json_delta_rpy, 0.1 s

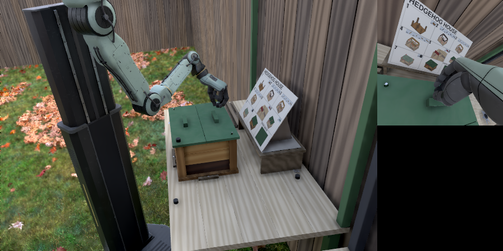R 167 547 262, 1 -1 -100, 95 31 0, 11, tips 20 37 149, 31 66 150, 8 70 151, -13 52 67. Base. Camera 944 -545 897, -59 64 -49, 77 63 -9

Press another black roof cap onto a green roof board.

{"arm": {"position": {"x": -13.7, "y": 18.9, "z": -1.7}, "rotation": {"roll": 0.3, "pitch": -0.3, "yaw": 2.3}, "grip": 0.00}}
